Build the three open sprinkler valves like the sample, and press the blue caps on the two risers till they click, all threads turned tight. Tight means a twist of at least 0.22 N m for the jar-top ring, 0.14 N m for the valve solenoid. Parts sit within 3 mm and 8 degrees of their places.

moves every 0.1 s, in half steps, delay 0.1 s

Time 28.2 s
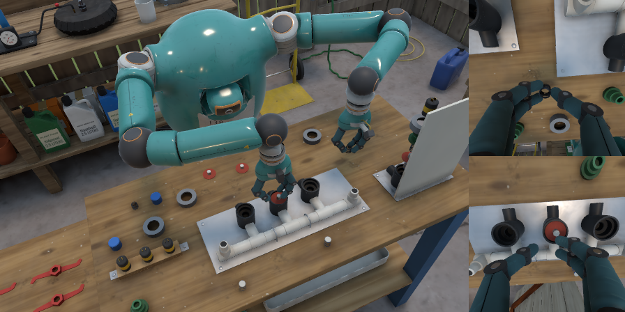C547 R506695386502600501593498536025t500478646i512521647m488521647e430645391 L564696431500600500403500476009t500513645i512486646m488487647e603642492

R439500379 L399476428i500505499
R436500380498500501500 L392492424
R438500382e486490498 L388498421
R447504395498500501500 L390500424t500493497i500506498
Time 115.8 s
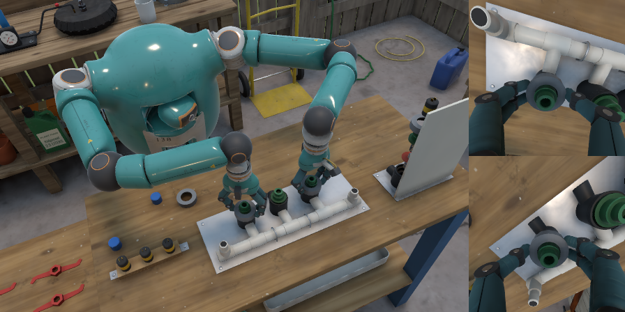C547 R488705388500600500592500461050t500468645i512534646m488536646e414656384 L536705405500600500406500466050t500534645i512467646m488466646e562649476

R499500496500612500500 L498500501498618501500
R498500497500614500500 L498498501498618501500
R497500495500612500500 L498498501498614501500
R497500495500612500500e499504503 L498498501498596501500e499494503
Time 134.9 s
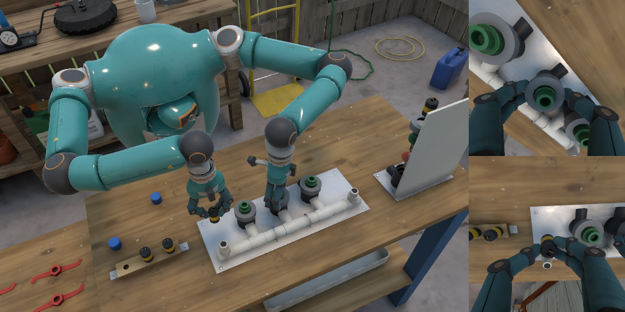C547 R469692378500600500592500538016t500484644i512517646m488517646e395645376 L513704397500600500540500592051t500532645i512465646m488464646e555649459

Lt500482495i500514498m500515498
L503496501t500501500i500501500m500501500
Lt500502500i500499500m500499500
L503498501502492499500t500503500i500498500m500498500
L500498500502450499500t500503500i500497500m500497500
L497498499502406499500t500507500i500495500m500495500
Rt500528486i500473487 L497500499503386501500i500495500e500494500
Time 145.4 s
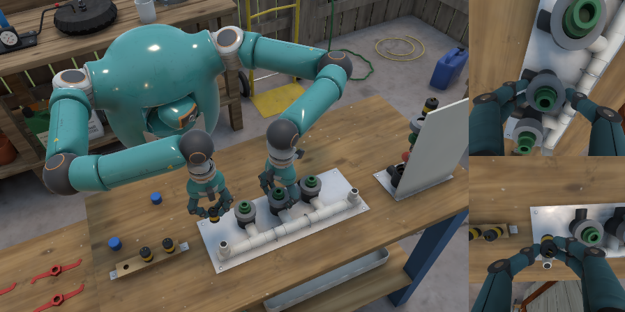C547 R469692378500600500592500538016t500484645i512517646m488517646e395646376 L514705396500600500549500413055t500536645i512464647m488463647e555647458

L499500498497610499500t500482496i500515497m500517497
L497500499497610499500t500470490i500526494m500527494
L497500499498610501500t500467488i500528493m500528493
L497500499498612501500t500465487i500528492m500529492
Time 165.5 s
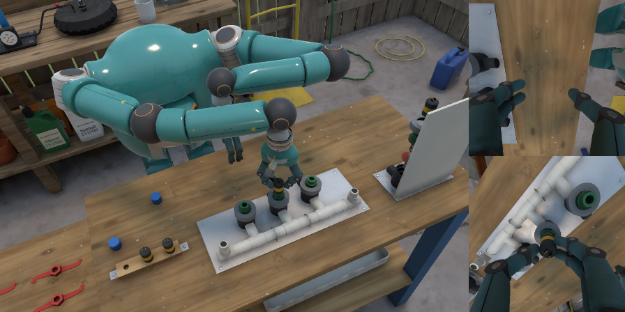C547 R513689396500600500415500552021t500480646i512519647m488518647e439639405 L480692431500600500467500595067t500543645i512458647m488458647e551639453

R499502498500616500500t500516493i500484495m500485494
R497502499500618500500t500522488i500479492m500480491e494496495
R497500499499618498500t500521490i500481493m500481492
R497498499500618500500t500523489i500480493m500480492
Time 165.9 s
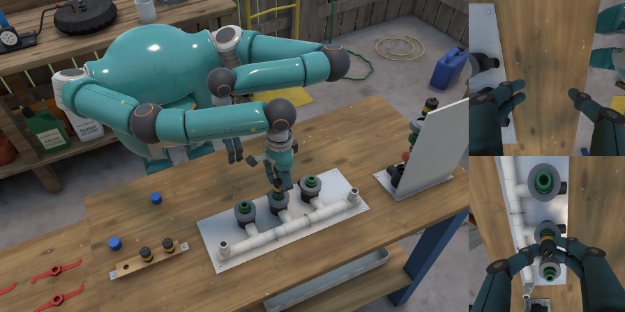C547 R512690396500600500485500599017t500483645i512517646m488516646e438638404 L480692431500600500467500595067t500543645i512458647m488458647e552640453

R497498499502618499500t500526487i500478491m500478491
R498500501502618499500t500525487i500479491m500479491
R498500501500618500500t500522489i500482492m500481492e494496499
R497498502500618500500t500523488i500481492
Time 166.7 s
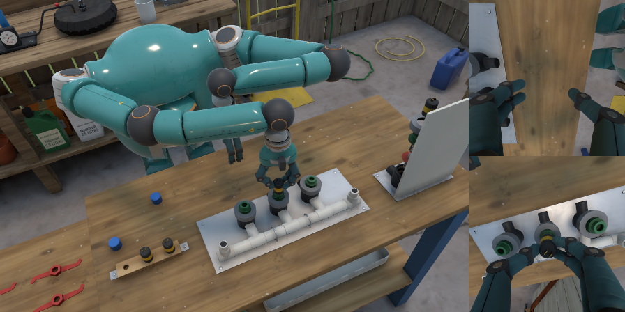C547 R512690396500600500600500495016t500483645i512516646m488516646e438639403 L480692430500600500467500595067t500543645i512458647m488458647e552639453

R501500504502616499500
R501498504502616499500t500525487i500479491m500479491e500496500
R502498503500618500500t500524488i500480492
R502498503500618500500m500480492
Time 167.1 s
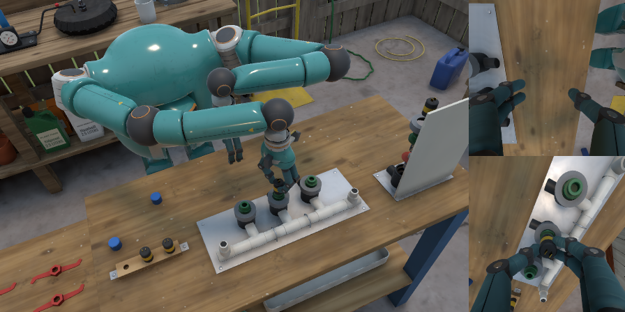C547 R512690396500600500560500420016t500483645i512516646m488516646e438638404 L480692430500600500467500595067t500543645i512458647m488458647e551639453

R502498503502618499500
R504500502502618499500t500527486i500477490m500477490e503494505
R504500502500618500500t500530483i500475488m500474488
R504498502500618500500
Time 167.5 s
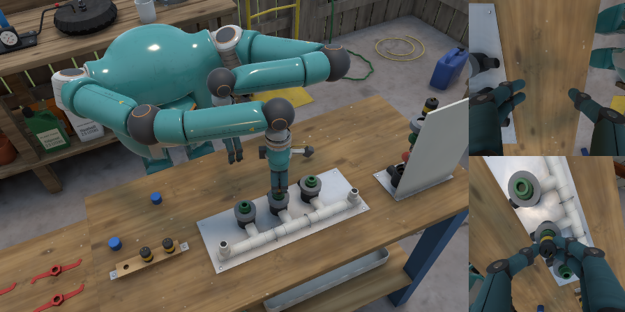C547 R512690397500600500477500403016t500483644i512517646m488516646e438638404 L480692430500600500467500595067t500543645i512458647m488458647e551639453

R503498501502618499500
R504498499502618499500
R503498501502610499500e501494502
R503498501500568500500
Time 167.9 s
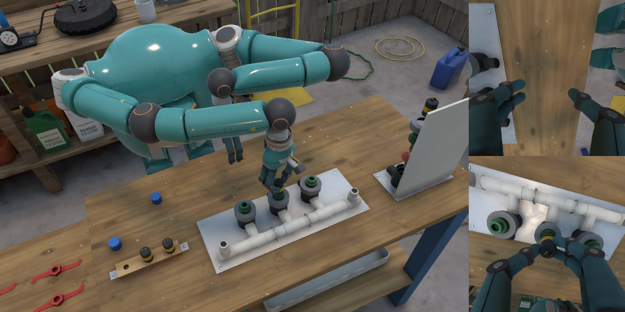C547 R512690397500600500410500456016t500483644i512517646m488516646e439638405 L480692430500600500467500595067t500543645i512458647m488458647e551639453

R503498501500524500500
hold
hold
Rt500523488i500481492m500481491
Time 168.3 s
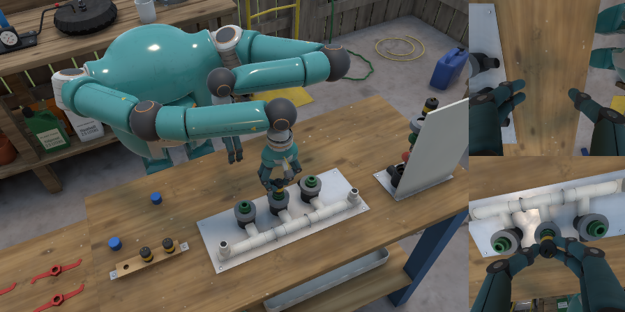C547 R513690396499600500403499475017t500483645i512517646m488516646e439638406 L480692430500600500467500595067t500543645i512458647m488458647e551639453

R501496502t500508497i500493498m500493498
Rt500499500i500501500m500501500
R501496502501492497500t500498500i500502500m500502500
R501498502499450498500t500497500i500503500m500503500
R500498500500406500500t500496500i500503500m500503500
R498500501500388500500t500495500i500504499m500506499
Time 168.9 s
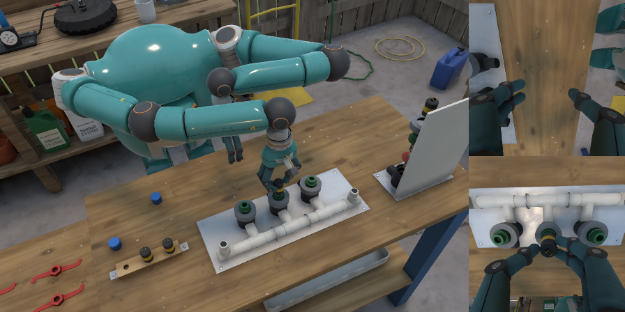C547 R513690397500600500418500442024t500479645i512521647m488520647e439638405 L480692431500600500467500595067t500543645i512458647m488458647e552639453

R498502501500384500500 L500500500
R497500499498382501500i500502500e498496497
R497500499498382501500m500501500
R497498499500382500500t500499501
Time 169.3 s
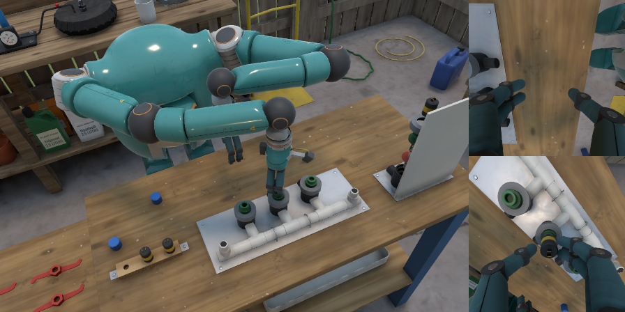C547 R512690397500600500492500400032t500476645i512524646m488524646e438638404 L480692431500600500467500595067t500543645i512458647m488458647e552640453

R497500499500382500500
R498500497500384500500e497498499
R499500498500382500500
R499500498500382500500
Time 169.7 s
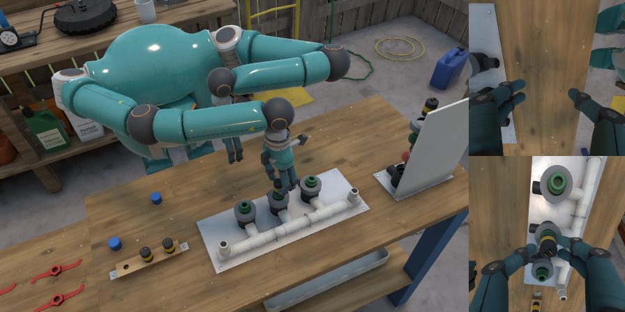C547 R512689397500600500572500431032t500475646i512524647m488524646e438638404 L480691430500600500467500595067t500543645i512458647m488458647e551639453

R499504498498382501500
R501500497498382501500
R501498497500382500500e500496500
R501498497500384500500
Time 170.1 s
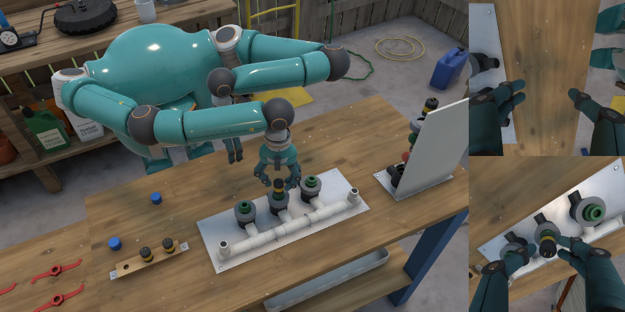C547 R512690396500600500599500511032t500475646i512524647m488524646e438639404 L480692431500600500467500595067t500543645i512458647m488458647e551639453

R501500497500382500500
R502500499500382500500
R502500499498384501500
R502500499498382501500e501494504
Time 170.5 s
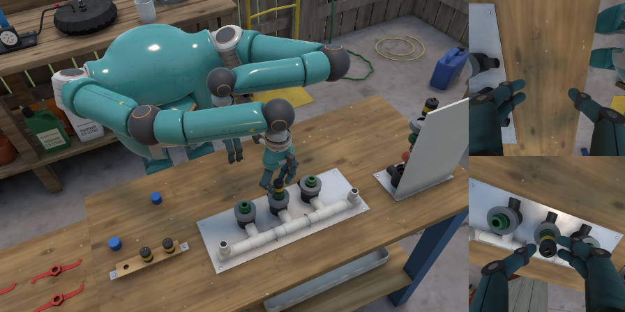C547 R512690396500600500555500584032t500475646i512524647m488524646e438639404 L480692431500600500467500595067t500543645i512458647m488458647e551639453

R503500501500382500500
R503500501500382500500
R503500501500382500500
R503500501500382500500
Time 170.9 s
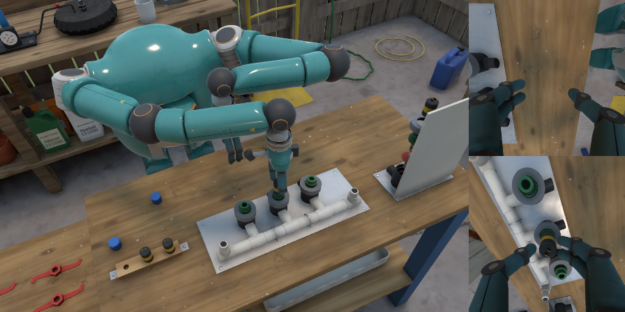C547 R512690396500600500470500595032t500475646i512524647m488524646e439639405 L480692431500600500467500595067t500543645i512458647m488458647e551639453

R501500502500382500500e501496502
R501500502500382500500
R501498502499392498500
R502500503499432498500
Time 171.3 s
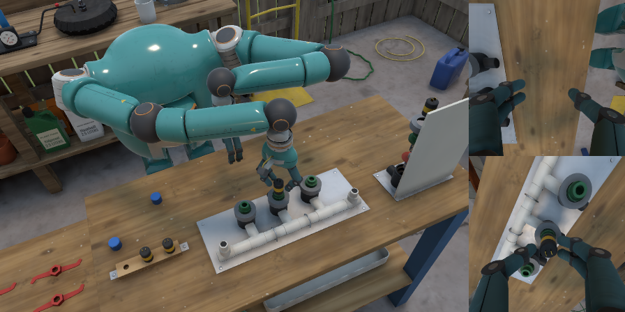C547 R513690396500600500408500540032t500475646i512524647m488524646e439639405 L480692431500600500467500595067t500543645i512458647m488458647e551639453

R500500500500476500500
R500500500500496500500
hold
hold
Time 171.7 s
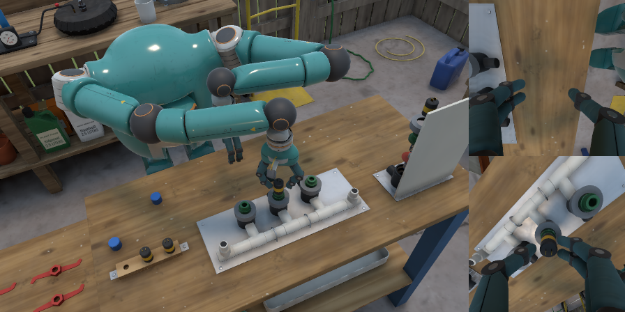C547 R513690396500600500404500529032t500475646i512524647m488524646e439639405 L480692431500600500467500595067t500543645i512458647m488458647e551639453

R500502500t500505500i500496500m500497500
Rt500506500i500495500m500496500
R500502500i500495500
Rt500506500i500495500m500496500
Rt500506500i500499500m500496501
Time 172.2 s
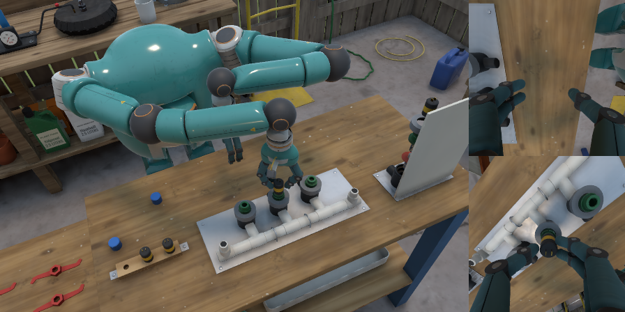C547 R513690396500600500405500530023t500480646i512520647m488521646e439639405 L480692431500600500467500595067t500543645i512458647m488458647e551639453

R500500500500508500500t500506500m500496501
R500500500500546500500t500500499m500495500
R499502498500586500500t500508497i500493498m500495498
R499502498500606500500t500520490i500483494m500486494e500496500
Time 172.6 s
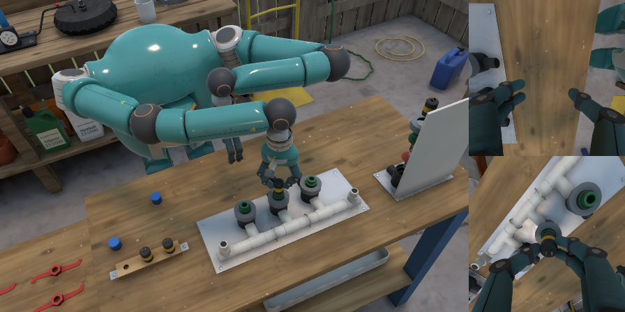C547 R513690396500600500414500551020t500482646i512520647m488518647e439640405 L480692431500600500467500595067t500543645i512458647m488458647e551639453

R499500498500612500500t500526487i500480492m500483492
R497500499500612500500
R497500499502610499500t500524488
R497500499502610499500t500526487i500481492m500483493e496496498
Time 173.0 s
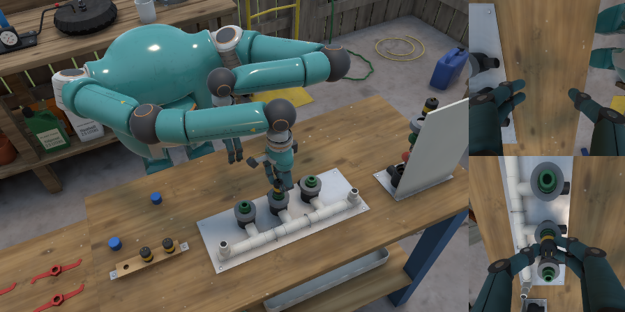C547 R512690396500600499479501598017t500484645i512518646m488516646e438640404 L480692430500600500467500595067t500543645i512458647m488458647e551639453

R497498502502612499500t500527486i500479492m500482492
R497498502500612500500t500528485i500478491m500481492
R497500502501610502500t500531482i500476489m500478490
R498498504502610499500t500532482i500475489m500477490
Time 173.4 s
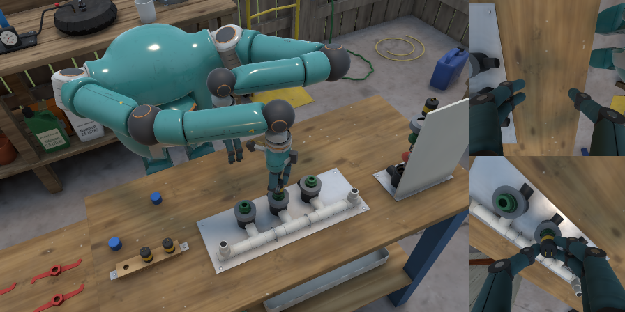C547 R512690395500600500558500581016t500484645i512518646m488516646e438639404 L480692430500600500467500595067t500543645i512458647m488458647e551639453

R499498506502612499500e497494495
R499498506500610500500
R501498504500610500500
R502498506502610499500
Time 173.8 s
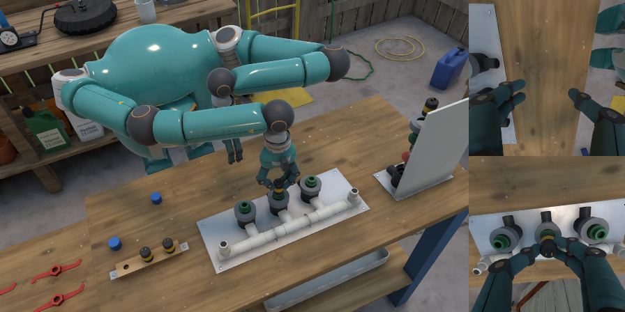C547 R511690396500600500599500512016t500484645i512518646m488516646e438639403 L480692430500600500467500595067t500543645i512458647m488458647e551639453

R502498506502612499500
R503498505500612500500e501494504
R503498505500610500500
R505498504499610498500
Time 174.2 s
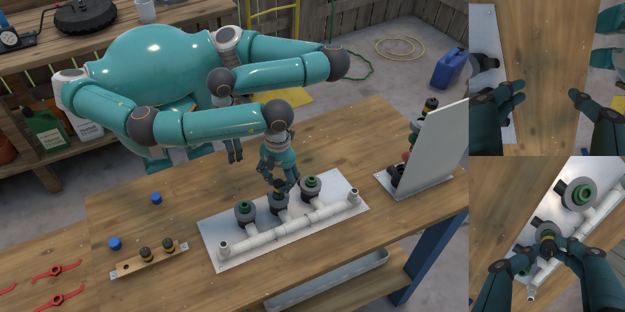C547 R511690396499600500576500434016t500484645i512518646m488516646e438639403 L480692430500600500467500595067t500543645i512458647m488458647e551639453

R504498502500610500500
R506498501502612499500e503494505
R506498501501612497500
R504498499499612498500
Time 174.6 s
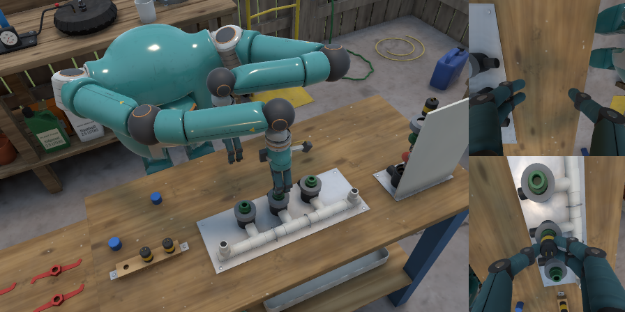C547 R512691397500600500503500400016t500484645i512518646m488517646e438638404 L480692431500600500467500595067t500543645i512458647m488458647e551639453

R504498499500608500500
R503498498500594500500
R500498500500576500500m500473487
R497498502500544500500i500480490m500471486
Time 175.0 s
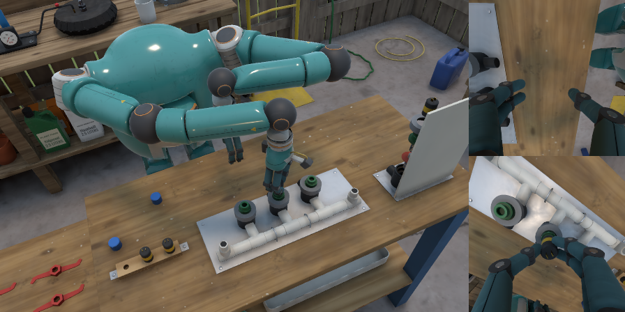C547 R513691396500600500436500423015t500485645i512514646m488520647e439639405 L481692430500600500467500595067t500543645i512458647m488458647e552639453

hold
Ri500483492m500470486
hold
Rt500524488i500487495m500476491 Lt500496500i500504500m500504500
Rt500509497i500496498m500492498 Lt500488500i500512500m500512500
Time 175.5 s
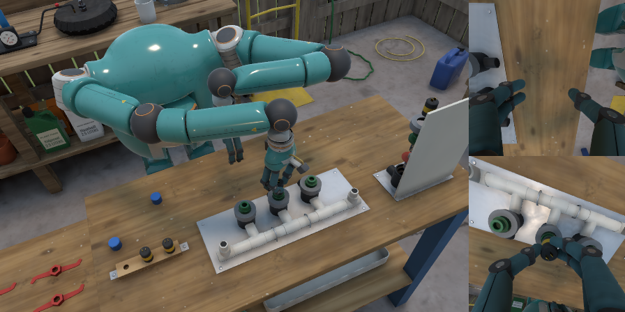C547 R513691396500600499428500431014t500485645i512512645m488520647e439639405 L480692430500600500467500595067t500542645i512459647m488458647e551639453

Rt500499500i500501500m500501500 Lt500488500i500512500m500512500
R493496507501502502500t500498500i500502500m500502500 Lt500488500i500512500m500512500
R495494506t500497500i500503500m500503500 Lt500496499i500503499m500503499
R495482506t500497499i500504499m500504499e498484501 Lt500485496i500511497m500511497
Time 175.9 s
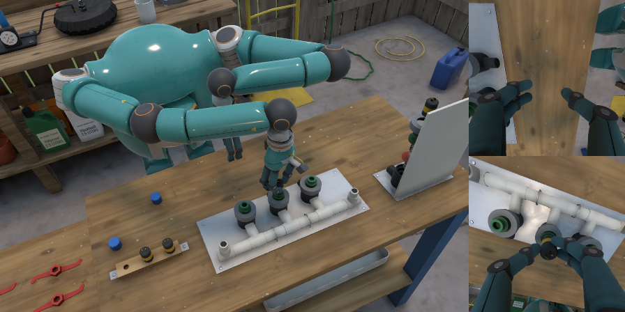C547 R513690396500600500427500432021t500481646i512516646m488522647e439639405 L480692430500600500467500595041t500529645i512471647m488471647e551639453

R496468505t500491500i500510500m500506500 Lt500497500i500503500m500503500
R497454502t500490500i500510500m500503500 Lt500487497i500511498m500511498
R491454497500496500500t500493500m500501500 Lt500505502i500498501m500499501
R461460485500488500500t500498500i500503500 Li500498501m500498501
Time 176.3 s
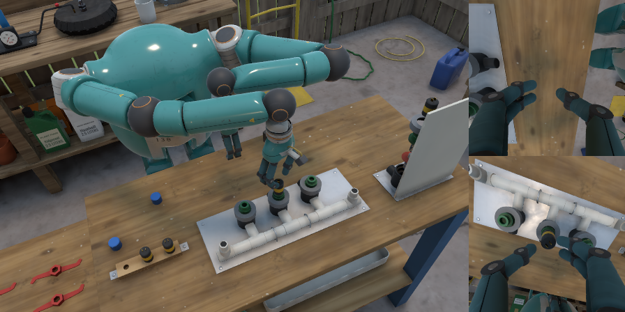C547 R512682397500600500428500431037t500472645i512526646m488527647e438633405 L480692431500600500467500595024t500520643i512479645m488478645e551639453

R429472473500476500500
R396484461500462500500e397494405 Lt500503501
R376490456500450500500e381502407
R369496456501440502500e371506421
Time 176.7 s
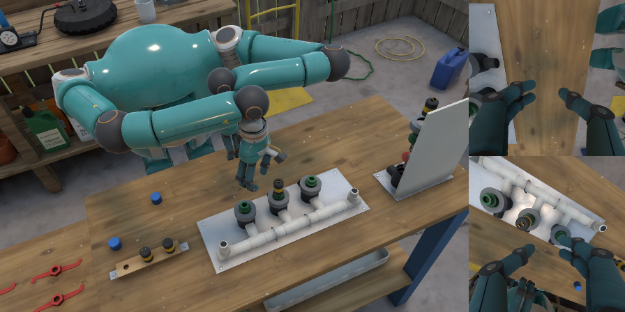C547 R491677389501600499448500415037t500473645i512526646m488526646e418632387 L480692431500600500467500595035t500527645i512475647m488474646e552640453

R369498456501434502500 L499498498500498500500
R368502455501430502500 L493494490500488500500
R368502455501430502500 L484486477500474500500
R368500455501430502500e372496478 L468482449502454499500
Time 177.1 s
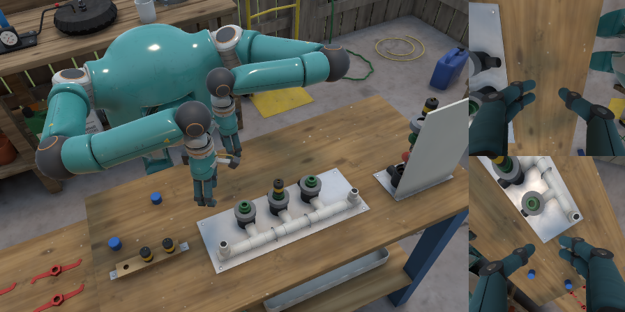C547 R463677380501600500496500400037t500473645i512526646m488526646e389635375 L479690428500600500458500591035t500527645i512475647m488474646e550639451

R369500456499430503500e369484492 L453486423502432499500
R370500455499430503500e371494503 L440492405502412499500
R369502453501432502500e375506512 L434496395500400500500
R370500455501432502500 L431498392500398500500
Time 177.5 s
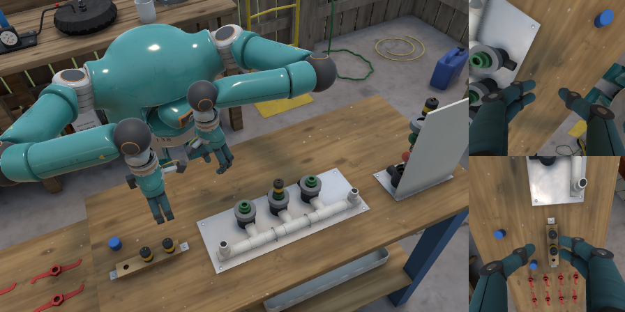C547 R434677370501600500546500411037t500473645i512526646m488526646e361634375 L467688409500600501413500550035t500527645i512475647m488474646e536636436

R371500457499434503500 L431500392500396500500
R387504461499442503500 L431500395500396500500
R404508466500452500500 L433500394500396500500
R434514477500466500500 L434506392500396500500
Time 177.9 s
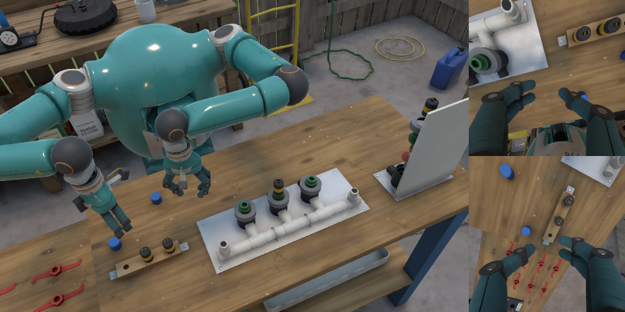C547 R409678362501600500579500439037t500473645i512526646m488526646e339636383 L452688385500600501403501474035t500527645i512475647m488474647e516635424

R459514486499480503500 L436516398500398500500
R483510492 L447530415500406500500
R496504498500498500500 L462540437500420500500
L477542462500442500500
